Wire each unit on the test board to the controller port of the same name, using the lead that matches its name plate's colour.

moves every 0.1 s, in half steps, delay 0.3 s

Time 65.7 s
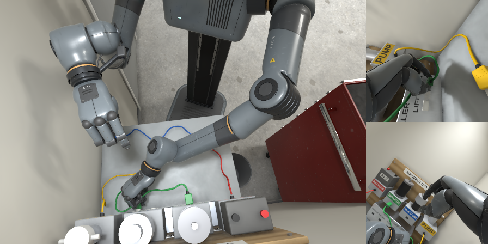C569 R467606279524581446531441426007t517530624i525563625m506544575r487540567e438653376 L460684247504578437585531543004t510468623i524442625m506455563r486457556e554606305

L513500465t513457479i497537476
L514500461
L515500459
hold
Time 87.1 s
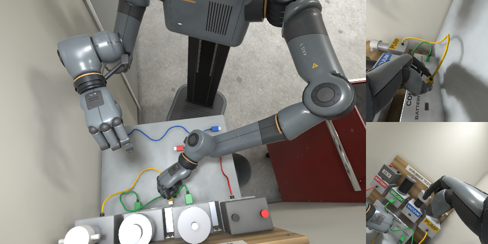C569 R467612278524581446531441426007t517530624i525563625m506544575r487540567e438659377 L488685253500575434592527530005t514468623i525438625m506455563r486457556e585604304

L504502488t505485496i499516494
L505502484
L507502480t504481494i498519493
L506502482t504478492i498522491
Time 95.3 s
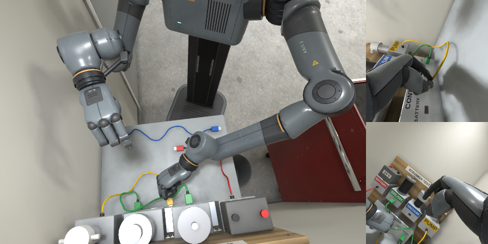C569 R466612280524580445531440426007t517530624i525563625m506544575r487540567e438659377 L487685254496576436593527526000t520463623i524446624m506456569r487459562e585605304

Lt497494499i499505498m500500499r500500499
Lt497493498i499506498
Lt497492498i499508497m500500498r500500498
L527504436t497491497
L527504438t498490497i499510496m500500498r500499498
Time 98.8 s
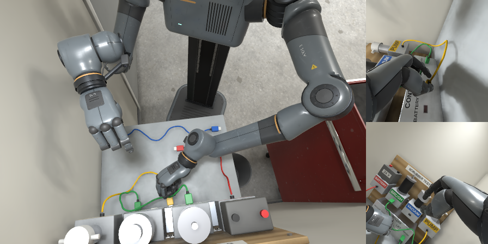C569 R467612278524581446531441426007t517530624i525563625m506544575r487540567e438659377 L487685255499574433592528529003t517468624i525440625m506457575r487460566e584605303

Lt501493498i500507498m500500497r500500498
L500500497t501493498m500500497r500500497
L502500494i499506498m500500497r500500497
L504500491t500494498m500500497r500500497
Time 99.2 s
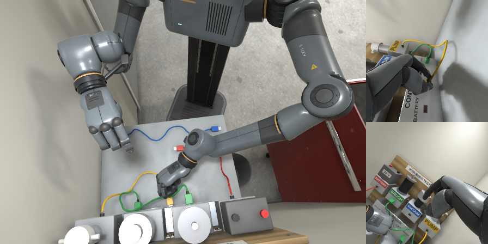C569 R467612278524581446531441426007t517530624i525563625m506544575r487540567e438659377 L487685255499574433592528529000t517464623i524444624m506457573r487460565e584605303

L508498486t500492498i499507497m500500497r500500497
L511498481500500500500t500491498i499508497m500500497r500500497
L512498477t500490497i499509496m500500497r500500497
L512498469t500489497i499511496m500500497
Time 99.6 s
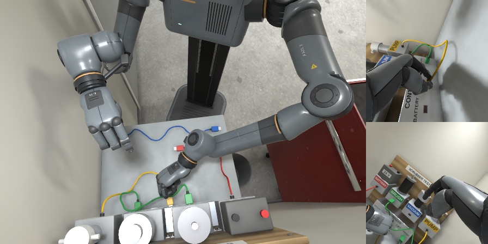C569 R467612279524581446531441426007t517530624i525563625m506544575r487540567e438659377 L487685255498575434592527529000t518464623i524445624m506456570r487460562e584605303

L514498463t500488496i499512495m500500497r500499498
L515500459t500487496i499513495m500499498
L516502460m500499498
L515502459r500499499
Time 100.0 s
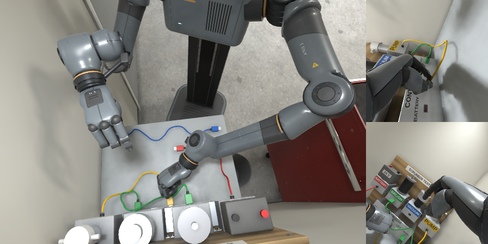C569 R467612279524580446531441426007t517530624i525563625m506544575r487540567e438659377 L488685254498576434592527528000t518463623i524445624m506456566r487459559e585605304

R503504490 L515502459i499512495
Lt500489496i499511496r500499499
Lt500490497i499509497r500499499
Lt500491497
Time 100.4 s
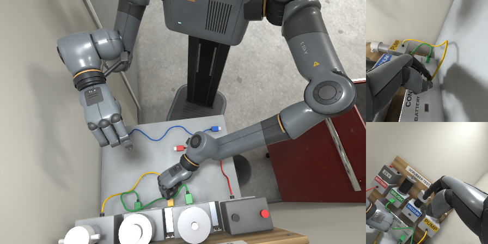C569 R467612280524580446531441426007t517530624i525563625m506544575r487540567e438659377 L488685254497576435593527527000t518463623i524445624m506455564r487458557e586605304

Li499508497
L513502465t500493498i500505498
L509502477t500494498i500504498
R500504490 L504502488r500501501
L501500496t500492498i500507498m500500501
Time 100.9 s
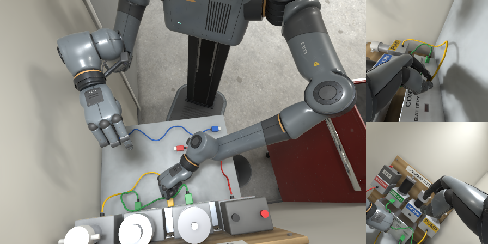C569 R467612280524580446531441426007t517530624i525563625m506544575r487540567e438659377 L488685254497576435592527527000t518464623i524446624m506455564r486457557e586605304

R501502496 L501500498t501487496i499512495
Lt501483494i499516493
R499500502 L500500500m500500499r500500499
L496500505e496494499
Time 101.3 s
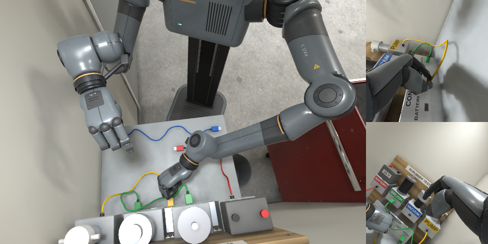C569 R467612278524581446532441426007t517530624i525563625m506544575r487540567e438659376 L488685254498575434592527529000t517463623i524445624m506455565r487458558e585605304

L496500509t501486495i499514494r500499499e494496498
Lt501488496i499512495e494498498
Lt501486495i499514494
Lt502484494i499515493
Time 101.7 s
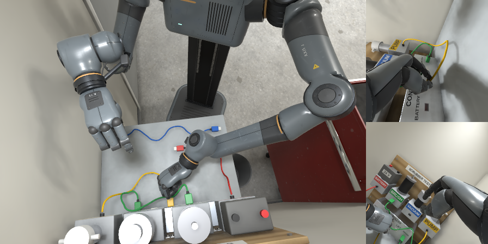C569 R467612278524581446532441426007t517530624i525563625m506544575r487540567e438659377 L488685254499575433592527529000t517463623i524445624m506455564r486457557e585605304

Lt502483494i499516493
L499500504
L500500500
R502498501 L501500498t501485495i499514494m500500501r500501500
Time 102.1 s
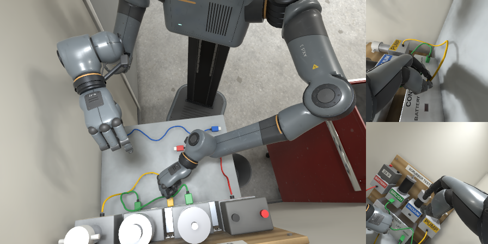C569 R467612278524581446531441426007t517530624i525563625m506544575r487540567e438659377 L488685254499574433592527529000t517463623i524445624m506455564r486457557e584604303

Lt500494497i499505497m500501505r500502504
R501500498 Lt499504500i500496500m500499507r500500506
L498500499t500507501i501492501m500500509r500502508
Lt500508501i501492501r500502508
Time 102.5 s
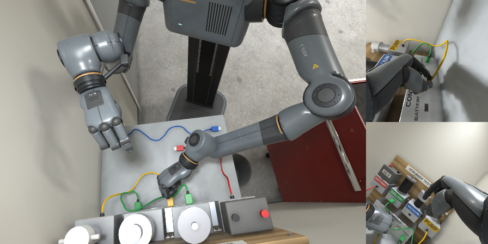C569 R467612279524581446531441426007t517530624i525563625m506544575r487540567e438659377 L488685254499575434592527529000t518463623i524445624m506456565r487458558e584605304

Lm500501504r500501507
Lt499502500i500499500
Lr500500502
Lt500499500
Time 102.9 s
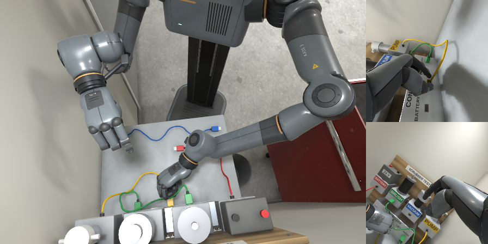C569 R467612278524581446531441426007t517530624i525563625m506544575r487540567e438659376 L488685254498575433592528529008t517470624i525437625m506456574r487460567e584605304

hold
Lr500500499
hold
Lr500500499
Rt500494500i501505500 L500496503503498500500r500500499
Rt500490500i501509500 L499488509505494496500
L498476516507490493500
L498464526514486491500r500500499
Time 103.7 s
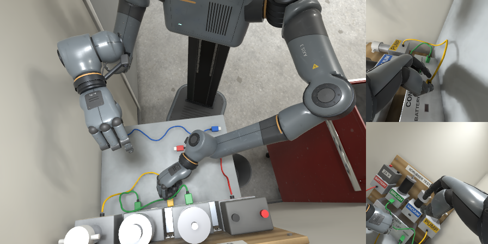C569 R467612278524581446531441426008t517530624i525563625m506544575r487540567e438659376 L488685254499575434592527529007t517470624i525437625m506456575r487460568e584604303

Ri500502500 L505452534518482488500
L514442539518478486500e483424503
L521434540519476484500e487416508
L525426540522476484500e492416514
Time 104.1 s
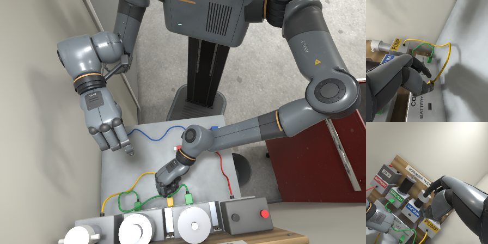C569 R467612278524581446531441426021t517520624i526572625m506544575r487540567e438659376 L488679259508580440590520539007t517470624i525437625m506457575r487460567e582595303

L530424541522478484500e503420520
L534420542521478485500e507426525
L538418540521478485500e512430528
L539418538521478485500
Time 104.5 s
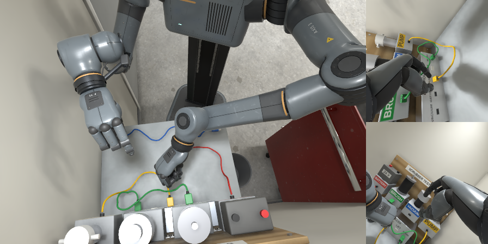C569 R467612278524581446531441426022t517520624i526573625m506544575r487540567e438659376 L494664268527586456583503556007t517470624i525437625m506457575r487460567e581577306

R505508504500502503500 L539418538519478484500
R511522508503506507500 L540420536518478486500
R522538514505510511500 L540420536519478487500
R536558519508516516500 L541418535519478487500e515458531
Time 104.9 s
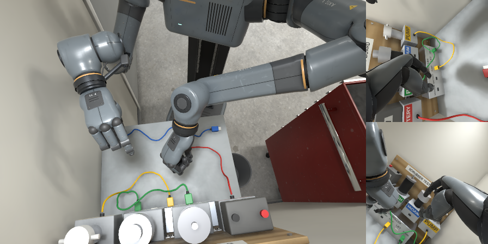C569 R467612278524581446531441426022t517520624i526573625m506544575r487540567e438659377 L503647277542587475572485567007t517470624i525437625m506457575r487460567e585563312

R545572523512520518500 L541418535519480484500e512460531
R552580527512520521500 L541418535519480484500e510468527
R553584529512520521500 L538424533519478487500e510474524
R554586527512520521500 L532430531518480488500e505476521
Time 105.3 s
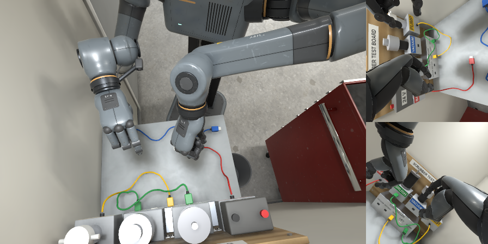C569 R472623282510585448529448420022t517520624i526573625m506544575r487540567e441663382 L513629286553585494558468575007t517470624i525437625m506457575r487460567e589555319

R554586527511520523500 L524442525515484489500
R553586526511522523500 L520456517510488490500
R553588526514522522500 L510474510506492495500
R554588524514522522500e519502491 L503488502
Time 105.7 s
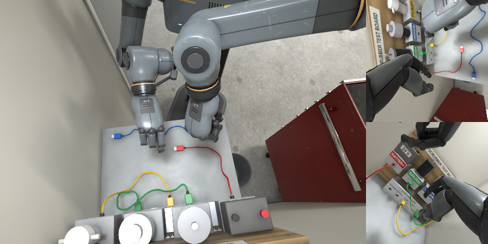C569 R484642288488589456523460412022t517520624i526573625m506544575r487540567e446668388 L521614294560579514544453577007t517470624i525437625m506457575r487460567e591550324

R548586522512522524500e508494479
R539576518511520523500e520498480
R529562514510516517500e529502487
R520544510509512511500
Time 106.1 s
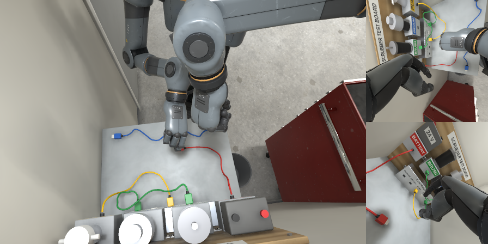C569 R494662294466588468514471405022t517520624i526573625m506544575r487540567e451669387 L523609296562576520538449577007t517470624i525437625m506457575r487460567e592549324

R511526505505508506500
hold
R499502502502500501500
hold
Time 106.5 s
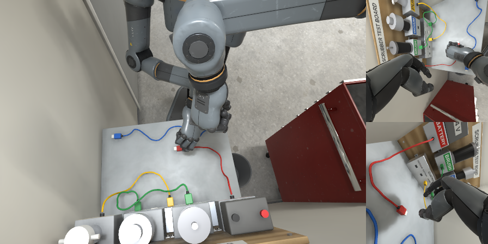C569 R500674297452585479505479402022t517520624i526573625m506544575r487540567e456669385 L523609296562576520538449577007t517470624i525437625m506457575r487460567e591549324

hold
R502502501
R503514500504506505500
R503534500508512513500
